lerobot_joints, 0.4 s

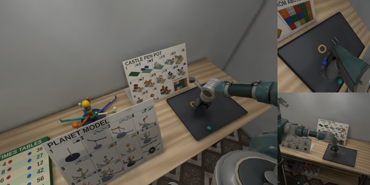R joints 68 84 -108 89 71 -45 90, 384 -509 37, -8 41 -91, 30 -86 -41, 7, tips 17 30 106, 18 60 108, 6 43 68, -10 41 61, -21 40 55. Torso joints 750. Base. Head -24 50. Camera 122 -38 707, 59 -26 -77, -41 -91 0
{"j1.pos": 68.3, "j2.pos": 84.2, "j3.pos": -108.5, "j4.pos": 88.7, "j5.pos": 71.5, "j6.pos": -45.3, "j7.pos": 89.7, "grip.pos": 7, "thumb_x.pos": 17.0, "thumb_y.pos": 30.0, "thumb_z.pos": 106.1, "index_x.pos": 18.1, "index_y.pos": 60.2, "index_z.pos": 107.7, "middle_x.pos": 6.3, "middle_y.pos": 43.4, "middle_z.pos": 68.5, "ring_x.pos": -10.0, "ring_y.pos": 41.0, "ring_z.pos": 61.1, "little_x.pos": -21.2, "little_y.pos": 40.4, "little_z.pos": 55.0, "t1.pos": 750.4, "forward.pos": 0.0, "left.pos": 0.0, "turn_left.pos": 0.0, "pan.pos": -24.0, "tilt.pos": 49.9}

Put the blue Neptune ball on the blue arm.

{"j1.pos": 69.0, "j2.pos": 82.6, "j3.pos": -107.0, "j4.pos": 87.0, "j5.pos": 80.2, "j6.pos": -49.0, "j7.pos": 83.7, "grip.pos": 5, "thumb_x.pos": 17.4, "thumb_y.pos": 30.8, "thumb_z.pos": 105.6, "index_x.pos": 18.3, "index_y.pos": 57.7, "index_z.pos": 106.7, "middle_x.pos": 6.3, "middle_y.pos": 43.4, "middle_z.pos": 68.9, "ring_x.pos": -10.2, "ring_y.pos": 40.5, "ring_z.pos": 61.4, "little_x.pos": -20.7, "little_y.pos": 40.3, "little_z.pos": 55.5, "t1.pos": 750.4, "forward.pos": 0.0, "left.pos": 0.0, "turn_left.pos": 0.0, "pan.pos": -24.0, "tilt.pos": 49.9}
